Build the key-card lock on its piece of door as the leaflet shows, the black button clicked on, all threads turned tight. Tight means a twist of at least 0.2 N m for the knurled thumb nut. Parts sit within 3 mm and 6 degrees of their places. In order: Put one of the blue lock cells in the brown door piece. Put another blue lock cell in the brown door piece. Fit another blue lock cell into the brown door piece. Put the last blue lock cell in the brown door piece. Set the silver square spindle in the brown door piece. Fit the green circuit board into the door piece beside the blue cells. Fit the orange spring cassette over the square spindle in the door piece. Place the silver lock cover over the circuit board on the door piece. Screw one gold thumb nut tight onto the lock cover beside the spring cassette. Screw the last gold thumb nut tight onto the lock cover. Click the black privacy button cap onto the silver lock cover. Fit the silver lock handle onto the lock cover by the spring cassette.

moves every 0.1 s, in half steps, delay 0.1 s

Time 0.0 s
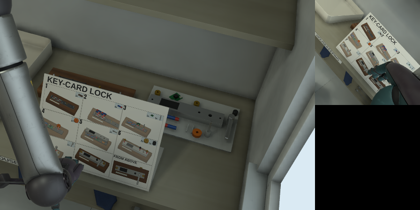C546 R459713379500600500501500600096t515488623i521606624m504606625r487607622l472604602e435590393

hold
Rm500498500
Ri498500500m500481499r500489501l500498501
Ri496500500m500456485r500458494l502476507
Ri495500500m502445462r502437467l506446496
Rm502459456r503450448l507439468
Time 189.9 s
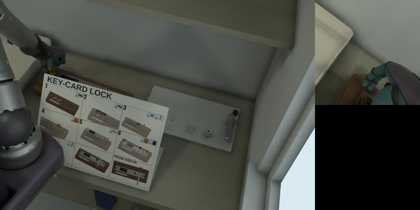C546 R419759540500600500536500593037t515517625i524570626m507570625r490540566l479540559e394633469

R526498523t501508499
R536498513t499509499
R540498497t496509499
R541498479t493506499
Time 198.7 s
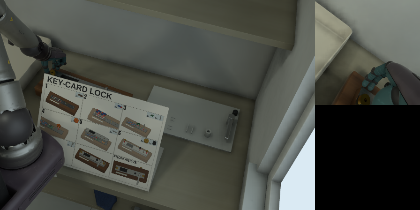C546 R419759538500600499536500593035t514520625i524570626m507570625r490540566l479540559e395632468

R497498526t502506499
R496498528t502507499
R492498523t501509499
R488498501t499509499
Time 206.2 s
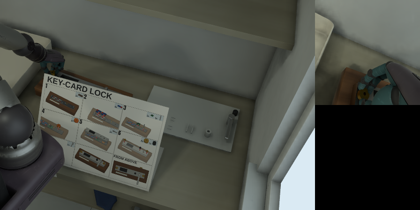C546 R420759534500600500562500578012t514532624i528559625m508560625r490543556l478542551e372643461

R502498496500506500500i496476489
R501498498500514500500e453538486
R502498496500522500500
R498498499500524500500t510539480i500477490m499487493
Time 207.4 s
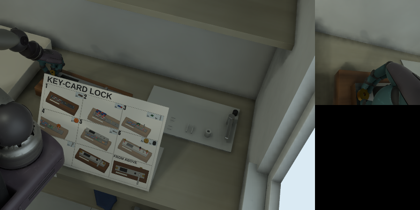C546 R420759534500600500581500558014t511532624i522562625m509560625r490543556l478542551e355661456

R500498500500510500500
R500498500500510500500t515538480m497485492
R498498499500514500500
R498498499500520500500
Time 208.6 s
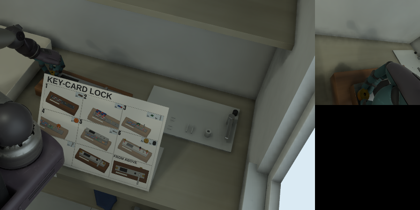C546 R420759534500600500591499542014t511532624i521562626m507560625r490543556l478542551e350670454

R500498500500510500500
R500498500500510500500
R500498500500510500500
R500498500500510500500
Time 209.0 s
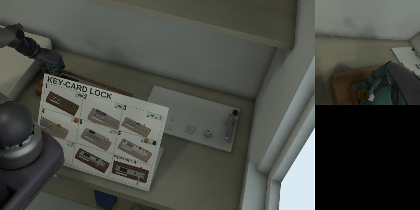C546 R420759534500600500592500538014t511532624i521562626m506560624r490543556l478542551e350672454

hold
Rt519539479m499485493
hold
hold
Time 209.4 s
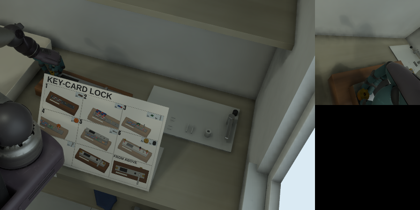C546 R420759534500600500594500535014t511532624i521562626m506560624r490543556l478542551e349673454

R500498500502508501500
R500498500501514503500
R500498500499518502500
R500498500499518502500
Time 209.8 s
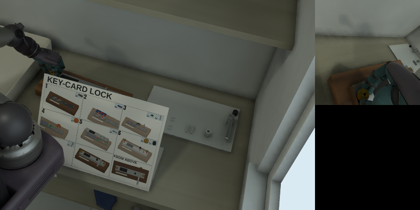C546 R420759534500600500595500533014t512532624i521562626m506559625r490543556l478542551e349674454

R499498502500514500500
hold
hold
hold
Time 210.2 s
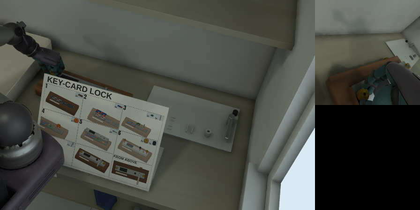C546 R420759534500600500597500526014t512532624i521562626m506559625r490543556l478542551e349676455

hold
R501498498500500500500
hold
hold
hold
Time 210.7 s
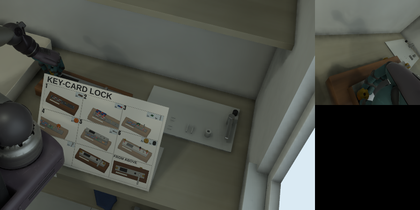C546 R420759534500600500597500526014t512532624i521562626m506559625r490543556l478542551e349676455

Rt515534484i499479491m499488494
Rt507515496i500491497m500495498
Rt500499500i499501500m500501500
Rt500497500i498503500m500504500
Rt501495500i498504500m500505500
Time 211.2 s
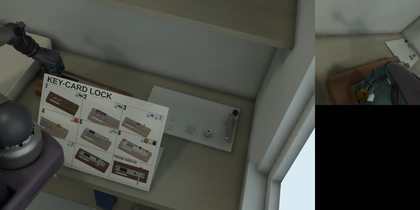C546 R420759534500600501597500526017t511530624i522563626m506561625r490543556l478542551e349676455

Rt502491500i500508500m500509500r500498503l501498502
Rt503493500m500509500r500499503l500499503
Rt502497500i502503499m500505500r500498506l501498505
Rr500500504l500499504
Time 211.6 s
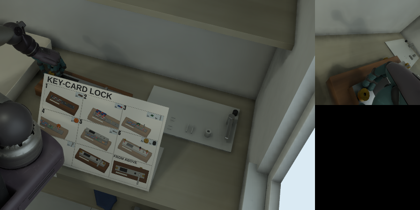C546 R420759535500600500597500525033t514522624i522571626m506570625r490542559l478541554e349676455

R501486498500502500500i501499500r500499502
R500468500t501501500r500500502l500500502
R500456500r500500502
R501454498r500500502l500500502
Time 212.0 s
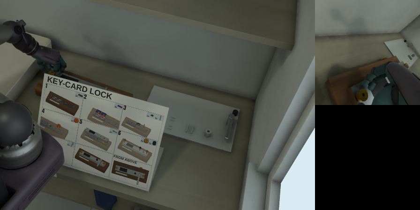C546 R420757535500600500597500525032t515523624i523570626m506570625r490541563l478540557e349675455

R501466498r500500502
Rl501500501
hold
R501496498r500499501
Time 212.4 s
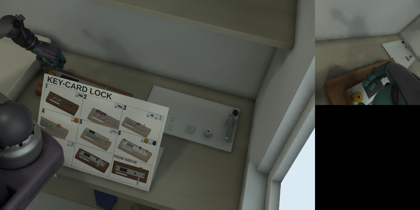C546 R420752535500600500597500524032t515523624i523570626m506570625r490541565l479540559e349672454

hold
hold
B503499500
B512495500
B525489500
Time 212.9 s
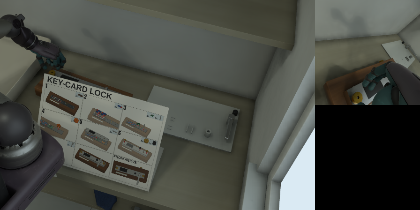C546 R420752535500600500597500524032t515523624i523570626m506570625r490540566l479540559e350672454

R506500501499500502500 B534486500
B531487500
B517493500
hold
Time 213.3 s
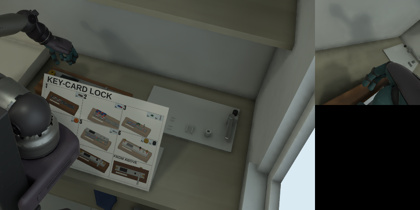C546 R431752544500600500597500524032t515523624i523570626m506570625r490540566l479540559e359671462

hold
hold
hold
hold
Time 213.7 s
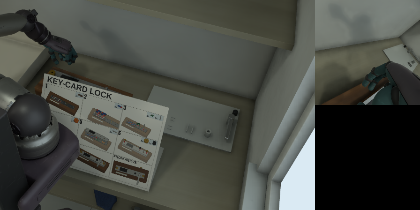C546 R430751543500600500597500525032t515523624i523570626m506570625r490540566l479540559e360671462

hold
hold
R525498491500494500500t500503501i500497500m500497501
R555500487500486500500t500506499i500495499m500498500
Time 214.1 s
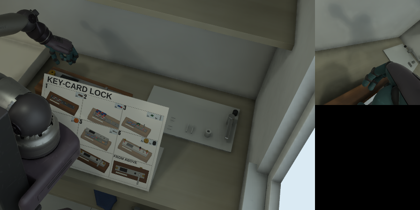C546 R430752543500600500597500525032t515524624i523570626m506570625r490540566l479540559e360671462

R595502476500476500500t500502500i500498500m500498500
R625502470500468500500m500499500
R643502466500464500500
R651502464502462501500
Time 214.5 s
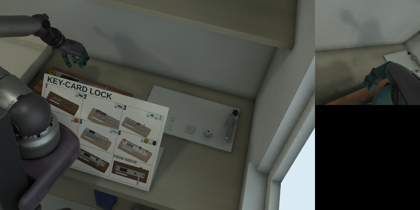C546 R444752540500600499593501537026t515527624i523567626m506568625r490540566l479540559e365664467

R653504465502466501500
R653504465501470498500
R654504467501478498500
R654504472501484498500
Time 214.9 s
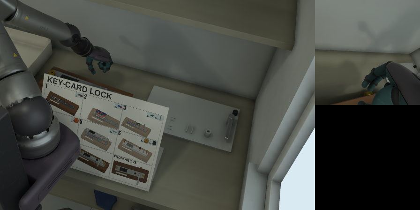C546 R468753535499600499585501552026t515526624i523568626m506568625r490540566l479540559e391643479

R655504474
R656506475503496499500
R656508475
R656508475
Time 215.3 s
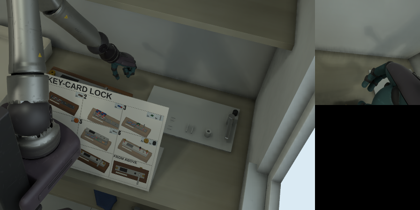C546 R492755532499600499582501557026t515526624i523568626m506568625r490540566l479540559e425632483

R658510476
R658510476
R659510475
R656510475
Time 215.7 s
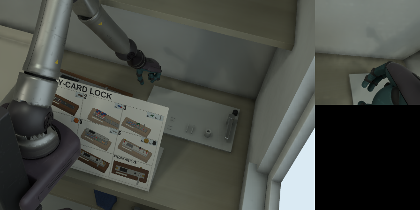C546 R516757529500600500582501557026t515526624i523568626m506568625r490540566l479540559e451632481

R656510475501502498500
R656512475
R655512475
R655512475500502500500
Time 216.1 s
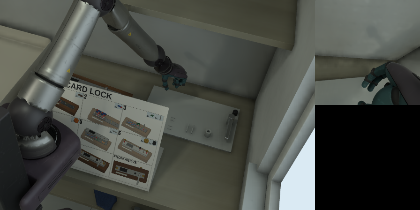C546 R540758525500600500582500557026t515526624i523568626m506568625r490540566l479540559e471637476

R655512475502506501500
R655512475502512501500
R654512472501522498500
R651514468501532498500
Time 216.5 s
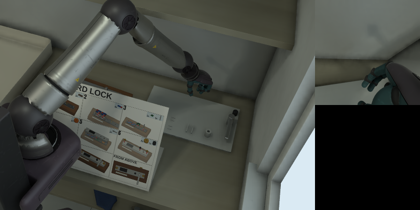C546 R564761522499600500584501554026t515526624i523568626m506568625r490540566l479540559e487646472

R651516465501546498500
R648516462501556498500
R636516467501558498500
R617514472499556497500
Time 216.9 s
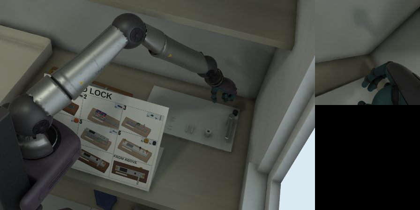C546 R588763516499600500595501532026t515526624i523568626m506568625r490540566l479540559e494661476

R588516480499544497500
R562516486499532497500
R534512491
R516506495501510498500
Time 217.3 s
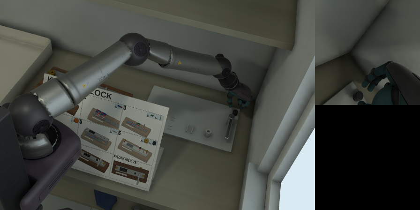C546 R603766513499600500600501509026t515526624i523568626m506568625r490540566l479540559e498680479

hold
R499498497500502500500
hold
hold
hold
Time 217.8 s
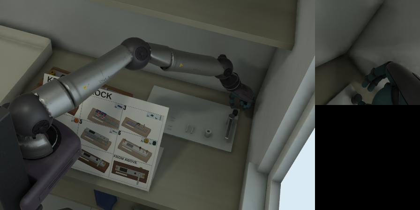C546 R604767512500600500600500506026t515526624i523568626m506568625r490540566l479540559e499683479

hold
R498498499
R498502499
R496508498
R495516497
R494524499
R494528499
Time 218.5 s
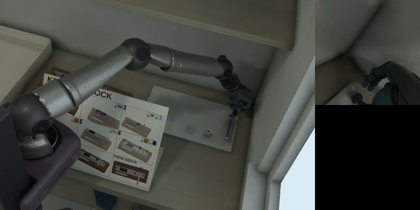C546 R604768512500600500600500506026t515526624i523568626m506568625r490540566l479540559e499684479

R496528500
R498524499
R499520497
R499514497
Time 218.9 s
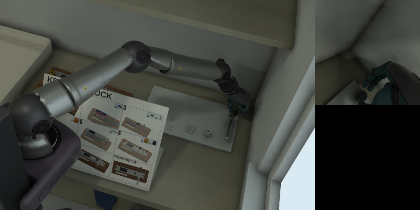C546 R603772513500600500600500506026t515526624i523568626m506568625r490540566l479540559e499687479

hold
hold
hold
hold
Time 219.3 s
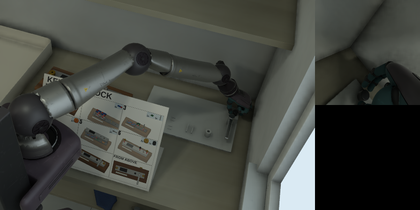C546 R603774512500600500600500506026t515526624i523568626m506568625r490540566l479540559e499688479

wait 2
R496496500
hold
R496496500
hold
R496498498
hold
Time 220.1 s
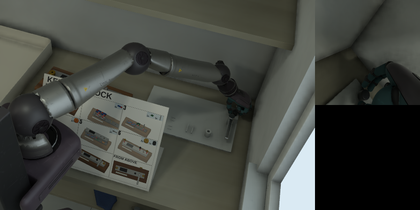C546 R603774512500600500600500506026t515526624i523568626m506568625r490540566l479540559e499688479

hold
Rt500504500i500494500m500495500
hold
Rt500504500i500494500m500495500
Rt500504500i500494500m500495500
Ri500494500m500495500
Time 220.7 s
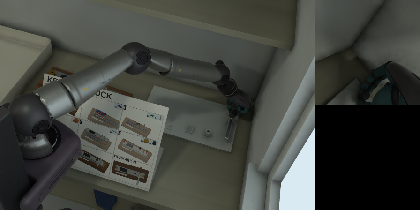C546 R603774512500600500600500506017t515530624i523562626m506563625r490540566l479540559e499688479

Rt500499500i500498499m500495500
Rt501512496i499493497m500495497r500500499l500500499
Rt503526490i498488495m500490494r500500497l500500497
Rt503532487i497486495m499488493
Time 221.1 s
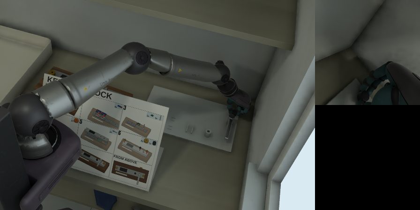C546 R603774512500600500600500506014t515529624i524558625m506559626r490540566l479540559e499688479

Rt503529488r500500497
Rt503529488i497485494m499487494r500500497l501501498
Ri498484493l501501498
R496496498t503529487i497483493m500486493r500500497l500501498
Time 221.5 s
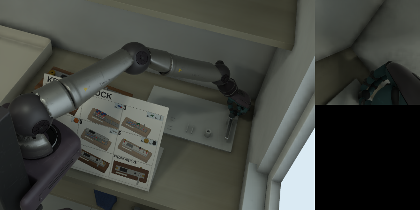C546 R603774512500600500600500506011t515533624i523559626m505559625r490540562l479540556e499688479

R487478500500494500500e488476509
R470458500500486500500t504530486r500501497l500500498
R436444500501468498500m501485492l500501498
R400442500500450500500t504531486i497482492
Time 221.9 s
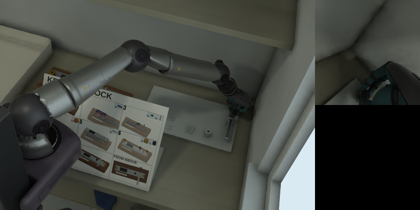C546 R602772512500600500600500509010t515533623i523559626m504559625r490540559l479541554e498685480

R369448502500436500500t503531486r500501499l500501498
R353454507500432500500
R345458509500436500500
R344460511500446500500r499501499
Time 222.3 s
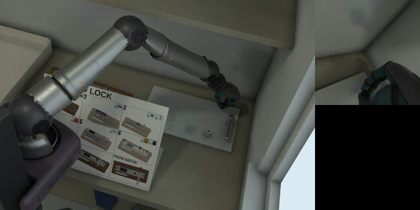C546 R586764512500600500593500536011t516533624i522559626m505559625r490542557l478542551e494660474

R345464509500460500500
R346468508500472500500
R346472503
R346472503499492502500
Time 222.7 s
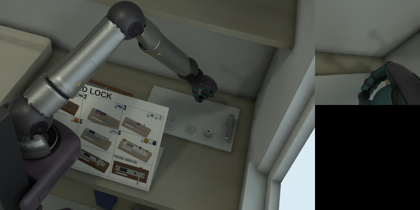C546 R562759514501600500582499558011t516533624i522559626m505559625r490542556l478542551e491642463

R347474501
R347474501499498502500
R350474501
R350474501t502531486r500501500
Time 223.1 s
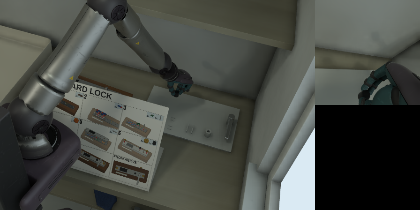C546 R538755515500600500579500561011t516533624i522559626m505559625r490542556l478542551e479631463

R349474502
R349474502500498500500
R349474502
R350474501
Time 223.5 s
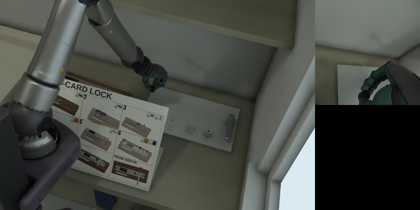C546 R515751516500600500579500561011t515533624i522559626m505559625r490543556l478542551e461623466

R352476500
R354476501e360480495
R359478501
R362482503e356494484
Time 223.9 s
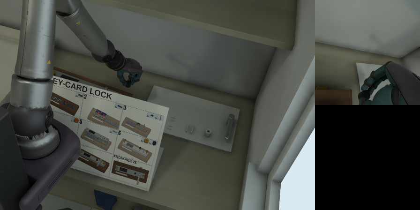C546 R492747516501600500579499562011t515533624i522559626m505559625r490543556l478542551e440619466

R374496502499504502500e354512492
R387512507501508503500
R412528507501512503500
R440534506500512500500
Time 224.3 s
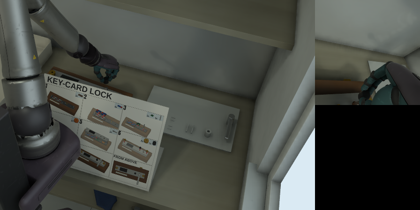C546 R472746517500600500580500560011t515533624i522559626m505559625r490543556l478542551e419619465

R468530501500510500500t501531486
R485520499
hold
hold
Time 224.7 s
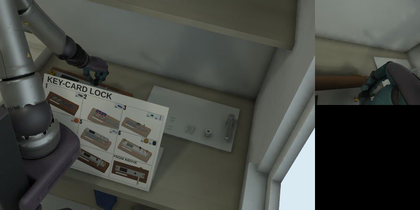C546 R464750518500600500583500556011t514533623i522559625m505560625r490543556l478542551e411623468

hold
hold
hold
hold
